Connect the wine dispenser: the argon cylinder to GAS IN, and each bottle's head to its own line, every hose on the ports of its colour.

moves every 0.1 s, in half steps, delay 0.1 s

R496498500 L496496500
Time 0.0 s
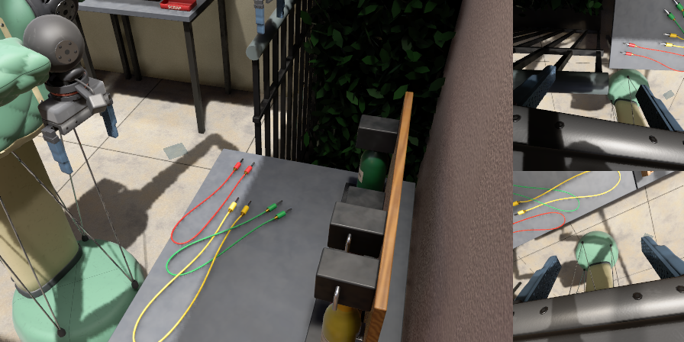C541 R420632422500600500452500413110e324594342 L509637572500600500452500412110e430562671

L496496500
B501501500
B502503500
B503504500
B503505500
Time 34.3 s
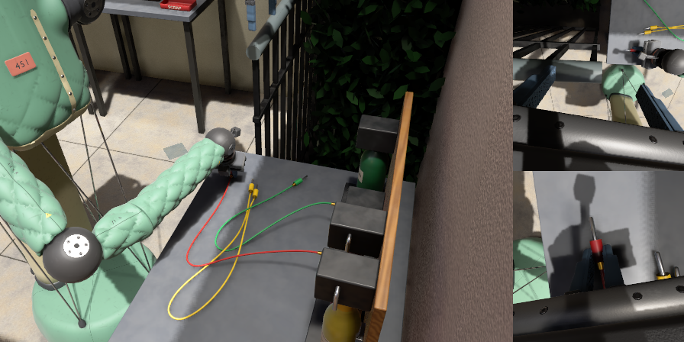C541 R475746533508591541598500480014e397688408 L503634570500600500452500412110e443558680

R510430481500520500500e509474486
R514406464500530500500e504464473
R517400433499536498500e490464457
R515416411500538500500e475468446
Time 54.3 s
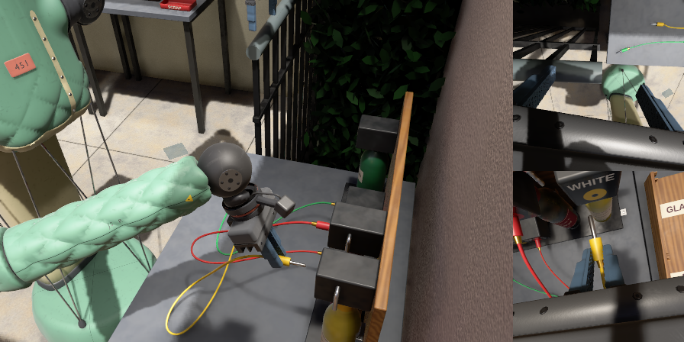C541 R508669385540591487469500405014e365640359 L503635570500600500452500412110e443559681

R516502485
R520500490500500500500
R522496491
R521496492
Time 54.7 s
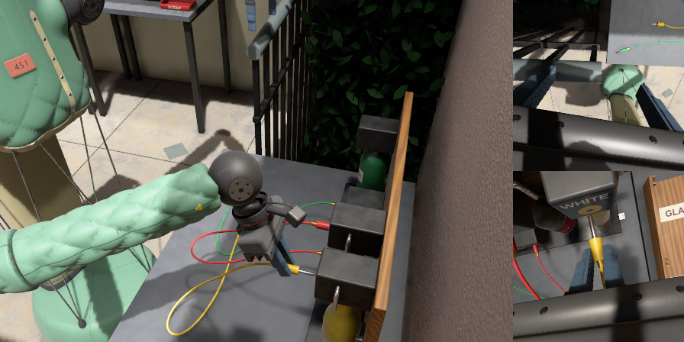C541 R512671381539591487469500405014e368640361 L503634570500600500452500412110e443559681

R525496488499500496500
R523500493
R518500495498498494500
R516498496
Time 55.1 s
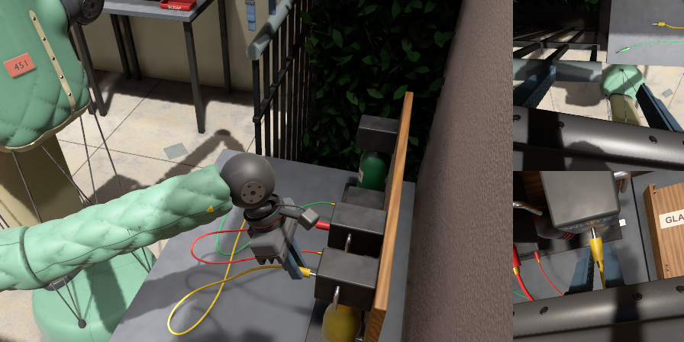C541 R517670380539591486468499405014e372640363 L503634570500600500452500412110e443559681

R517500493499500492500
R521500492498500490500e514500508
R519500495498500490500e514502508
R518502495497500493500
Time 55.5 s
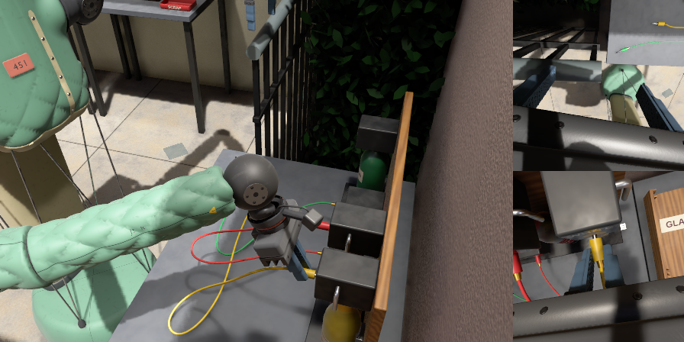C541 R519670379542590486469500405014e373640364 L502634570500600500452500412110e443559681

R519502495
R525500492500500496500
R527500492500500496500
R527502492
